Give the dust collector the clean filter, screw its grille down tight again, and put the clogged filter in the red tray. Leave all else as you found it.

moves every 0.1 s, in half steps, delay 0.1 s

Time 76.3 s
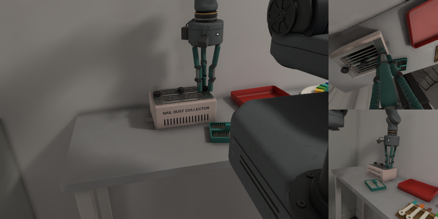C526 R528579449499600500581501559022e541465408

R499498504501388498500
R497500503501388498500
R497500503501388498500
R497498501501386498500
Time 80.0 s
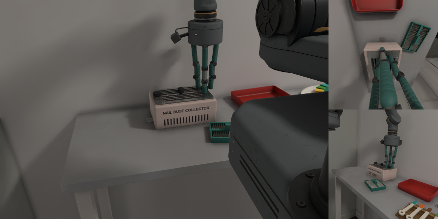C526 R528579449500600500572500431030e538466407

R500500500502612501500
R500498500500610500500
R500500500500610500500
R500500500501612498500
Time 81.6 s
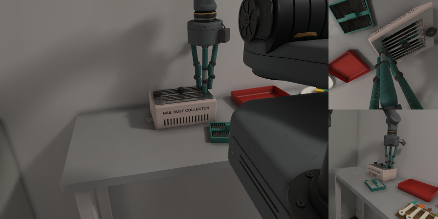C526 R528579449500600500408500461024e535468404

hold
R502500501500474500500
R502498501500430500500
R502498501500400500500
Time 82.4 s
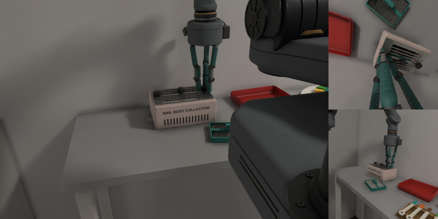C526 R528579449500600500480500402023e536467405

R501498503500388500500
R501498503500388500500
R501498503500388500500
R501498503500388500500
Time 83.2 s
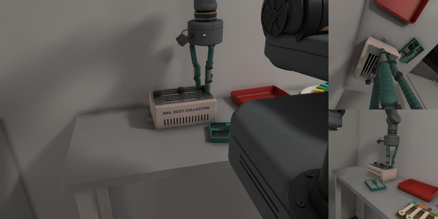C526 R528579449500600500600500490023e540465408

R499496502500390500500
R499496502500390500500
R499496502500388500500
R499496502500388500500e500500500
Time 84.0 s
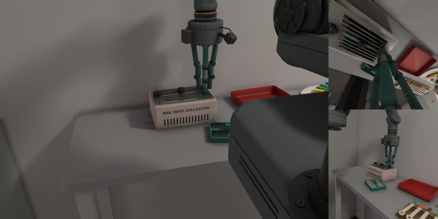C526 R528579449500600500500500600023e542465409

R499496502500388500500
R499496502501388498500
R499496502501388498500
R499496502500414500500
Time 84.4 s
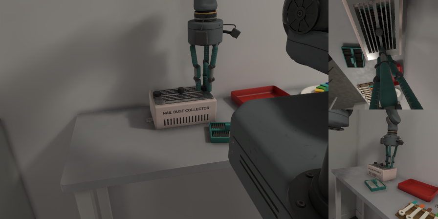C526 R528579449500600500425500567023e544465409

R499496502500458500500
hold
hold
R500500500500500500500
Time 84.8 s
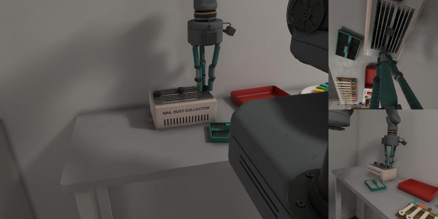C526 R528579449500600500409500542023e545465409

hold
hold
hold
R500500500500500500500
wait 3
R500500500500500500510
R500500500500500500508
hold
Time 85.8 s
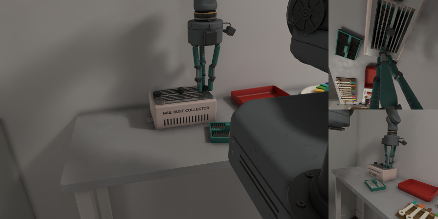C526 R528579449500600500409500542023e545465409

hold
hold
R500498500500530500500
R500496500500576500500
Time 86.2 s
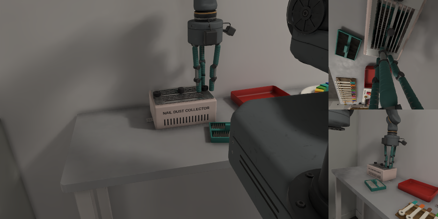C526 R528579449500600500409500542031e545465409

R500498500500604500500
R500500500500610500500
R500500500500612500500
R500500500500612500500
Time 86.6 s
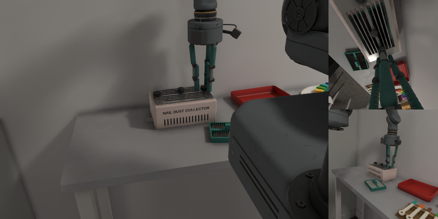C526 R528578449500600500456500590031e544465409

R500500500500612500500
R500500500501610498500
R500500500501610498500
R500500500502612501500
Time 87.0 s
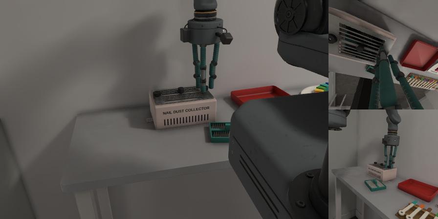C526 R528578449500600499537500593031e542465409

R500500500502612501500
R500500500500610500500
R500500500500610500500
R500500500500612500500
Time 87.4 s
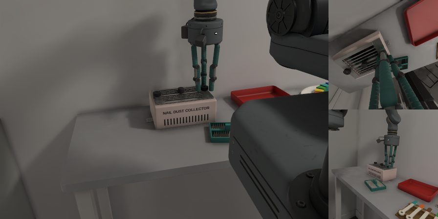C526 R528578449500600500594500535031e541465408

R500500500502612501500
R500500500503610499500
R501500498500610500500
R500500500500612500500
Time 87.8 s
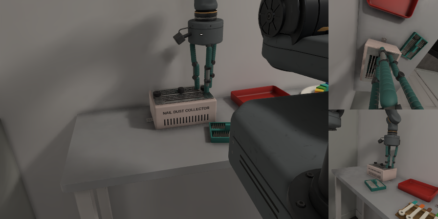C526 R528578449500600500589500454031e539465407

R502500501500612500500
R500500500500610500500
R500502500500610500500
R500502500501612498500
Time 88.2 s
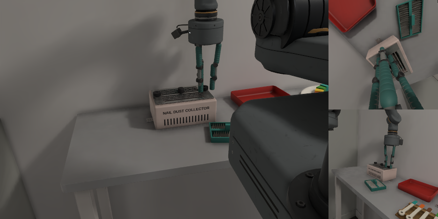C526 R528578449499600500525500403031e538466406

R500500500501612498500
R498500499502610501500
R500500500502610501500
R500500500500610500500
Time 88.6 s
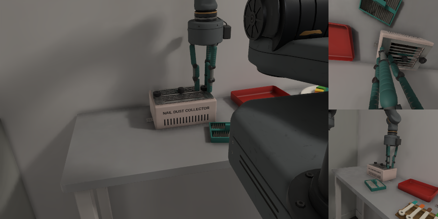C526 R528579449499600500445500416031e536467405

R501500498500582500500
R500500500501538498500
hold
R500500500500500500489
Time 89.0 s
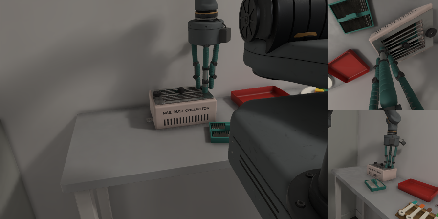C526 R528579449500600500408500461031e535468404

hold
hold
hold
hold
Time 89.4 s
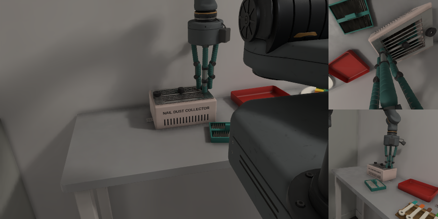C526 R528579449500600500408500461024e535468403

R502500501500500500496
hold
R502500501500470500500
R502498501498426499500
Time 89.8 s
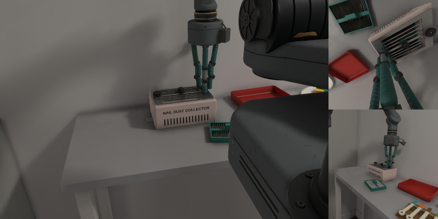C526 R528579449500600500409500458023e535468404

R502498501498398499500
R502498501500390500500
R502498501500388500500
R500498500500388500500
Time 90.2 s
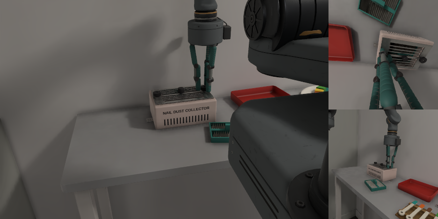C526 R528579449500600500462500408023e536467405

R500498500500388500500
R500498500500388500500
R500498500500388500500
R500498500500388500500
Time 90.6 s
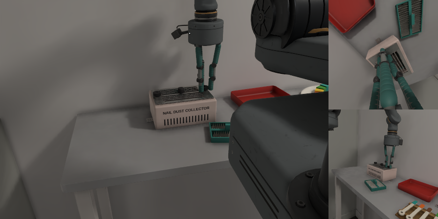C526 R528579449499600500543500410023e538466406

R500498500501390498500
R500498500501390498500
R500498500498388499500
R500498500498388499500
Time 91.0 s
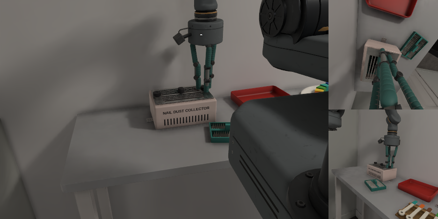C526 R528579449500600500596500472023e539465407

R500496500498388499500
R500496500500390500500
R500496500500390500500
R500496500500388500500
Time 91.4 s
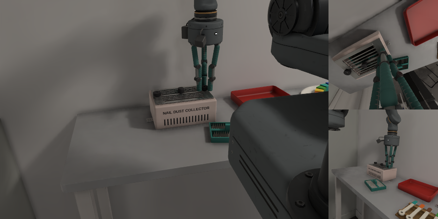C526 R528579449500600500585500552023e541464408

R500496500500388500500
R500496500501390498500
R500496500501390498500
R500496500498388499500
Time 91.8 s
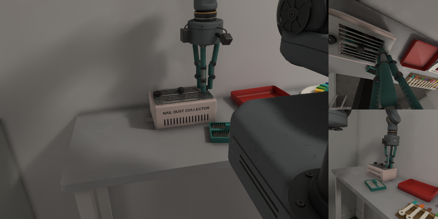C526 R528578449500600500519500598023e543464409

R500496500498388499500
R500496500501390498500
R500496500501390498500e499498497
R500496500500388500500
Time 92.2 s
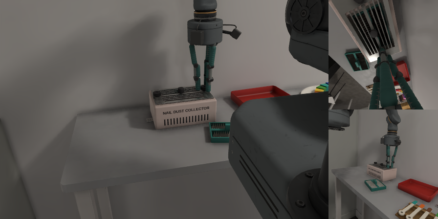C526 R528578449500600500440500580023e545465409

R500496500500416500500
R502496501500462500500
hold
hold
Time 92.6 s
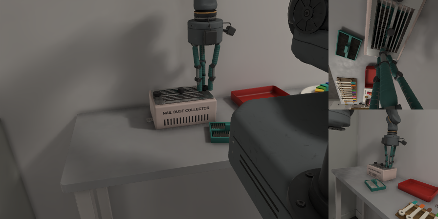C526 R528578449500600500409500542023e545465409

R500500500500500500500
hold
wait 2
R500500500500500500510
R500500500500500500508
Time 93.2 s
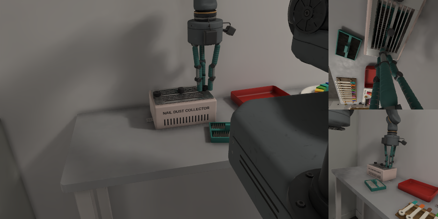C526 R528578449500600500409500542023e545465409

hold
hold
hold
hold
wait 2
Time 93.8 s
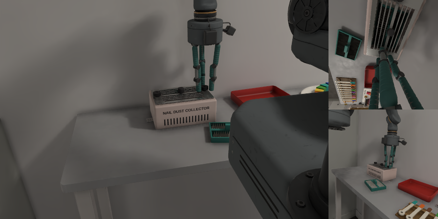C526 R528578449500600500409500542031e545465409

R501500498500506500500
R500498500500544500500
R502496501500586500500
R500498500500606500500
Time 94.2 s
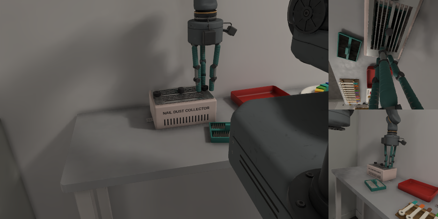C526 R528578449500600500416500554031e545465409

R500500500500610500500
R500500500500612500500
R500500500500612500500
R500500500501612498500
